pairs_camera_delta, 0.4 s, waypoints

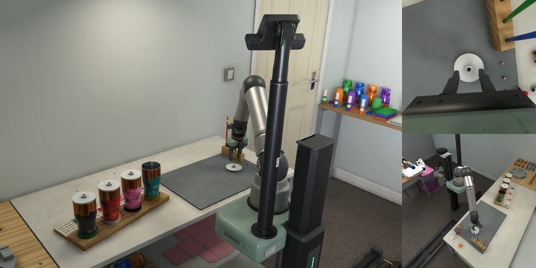R 180 126 2110, -9 87 49, 86 -18 48, 43. Base. Camera 986, 2 -93 -38

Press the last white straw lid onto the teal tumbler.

position x=-1 y=+23 z=+9 rotation rx=+0.1 ry=+0.0 rz=+0.0 | base forward=+0 left=+1 turn_left=+0.0
